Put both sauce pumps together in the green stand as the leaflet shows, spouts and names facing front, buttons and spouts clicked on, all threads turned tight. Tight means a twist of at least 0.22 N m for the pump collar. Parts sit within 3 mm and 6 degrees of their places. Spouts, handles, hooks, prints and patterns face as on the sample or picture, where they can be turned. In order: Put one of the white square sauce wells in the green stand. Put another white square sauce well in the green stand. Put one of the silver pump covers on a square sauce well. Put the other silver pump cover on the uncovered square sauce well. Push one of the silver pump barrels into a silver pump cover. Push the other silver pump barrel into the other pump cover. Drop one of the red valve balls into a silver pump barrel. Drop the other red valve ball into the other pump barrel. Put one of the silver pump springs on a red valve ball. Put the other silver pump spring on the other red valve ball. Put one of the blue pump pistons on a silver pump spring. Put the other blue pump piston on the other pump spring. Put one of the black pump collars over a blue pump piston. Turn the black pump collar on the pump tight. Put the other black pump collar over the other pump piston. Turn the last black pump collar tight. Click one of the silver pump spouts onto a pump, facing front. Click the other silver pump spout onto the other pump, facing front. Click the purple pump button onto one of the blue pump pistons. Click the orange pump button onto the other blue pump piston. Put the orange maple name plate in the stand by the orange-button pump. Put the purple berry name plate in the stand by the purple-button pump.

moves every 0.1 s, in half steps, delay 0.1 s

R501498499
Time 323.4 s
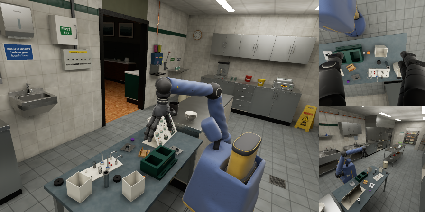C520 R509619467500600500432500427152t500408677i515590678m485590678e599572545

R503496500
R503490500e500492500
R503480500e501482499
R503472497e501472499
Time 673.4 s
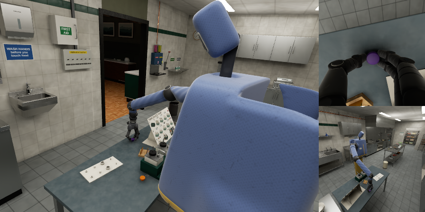C520 R451724622500600500572500569027t500476676i515524678m485526678e530585562

R509414460
R511416437
R513432414
R516448401
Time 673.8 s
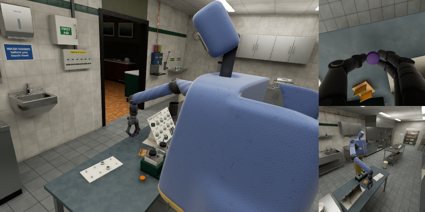C520 R452708615499600501572500569027t500476676i515524678m485526678e541571570

R517456394
R517460391
R520462391e530478511
R529460397497502497500e533478508
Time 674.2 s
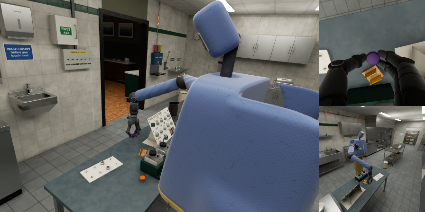C520 R456698595499600501572500569027t500476676i515524678m485526678e553563574

R539458400e537478509
R552456407
R564456415
R574450430
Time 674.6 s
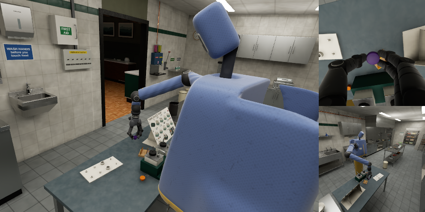C520 R464690574500600501573499568027t500476676i515524678m485526678e562557577

R583454440
R592458454
R599458465e594476509
R604460478
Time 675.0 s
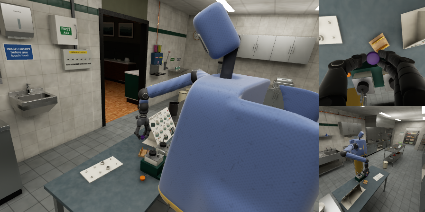C520 R481681562500600501573500568027t500476676i515524678m485526678e579553580

R605460485
R606462487
R604462489499502499500
R600468491
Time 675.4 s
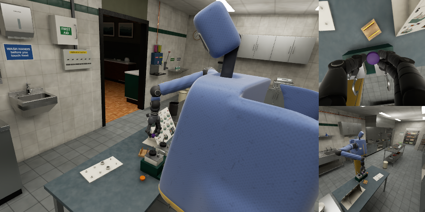C520 R503673559500600501573500568027t500476676i515524678m485526678e601549580

R590476490e596496487
R562498491
R529516494
R508518497
